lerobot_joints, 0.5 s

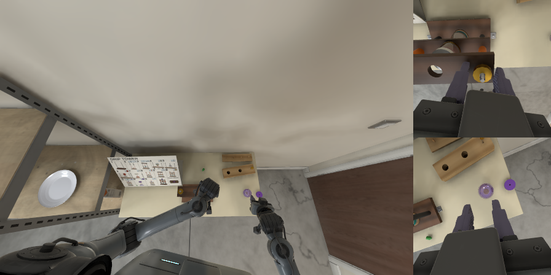R joints -42 22 -11 124 2 -56 23, 267 -250 268, 42 0 -91, 0 -100 0, 33. L joints -4 10 -56 104 33 -94 22, 259 6 262, -1 -1 -100, -2 -100 1, 42. Torso joints 733. Base. Head 11 66. Camera 218 11 1083, 40 8 -91, 19 -98 0
{"right_j1.pos": -41.6, "right_j2.pos": 22.5, "right_j3.pos": -11.0, "right_j4.pos": 123.9, "right_j5.pos": 2.4, "right_j6.pos": -55.5, "right_j7.pos": 22.8, "right_grip.pos": 35, "left_j1.pos": -4.0, "left_j2.pos": 9.6, "left_j3.pos": -56.5, "left_j4.pos": 104.1, "left_j5.pos": 33.3, "left_j6.pos": -94.4, "left_j7.pos": 22.5, "left_grip.pos": 44, "t1.pos": 733.2, "forward.pos": 0.0, "left.pos": 0.0, "turn_left.pos": 0.0, "pan.pos": 11.1, "tilt.pos": 65.9}

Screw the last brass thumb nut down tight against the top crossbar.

{"right_j1.pos": -41.6, "right_j2.pos": 22.5, "right_j3.pos": -11.0, "right_j4.pos": 123.9, "right_j5.pos": 2.3, "right_j6.pos": -55.5, "right_j7.pos": 22.8, "right_grip.pos": 35, "left_j1.pos": 2.3, "left_j2.pos": 8.9, "left_j3.pos": -66.1, "left_j4.pos": 100.5, "left_j5.pos": 63.3, "left_j6.pos": -96.5, "left_j7.pos": 62.5, "left_grip.pos": 44, "t1.pos": 733.2, "forward.pos": 0.0, "left.pos": -0.2, "turn_left.pos": 0.0, "pan.pos": 11.0, "tilt.pos": 65.9}
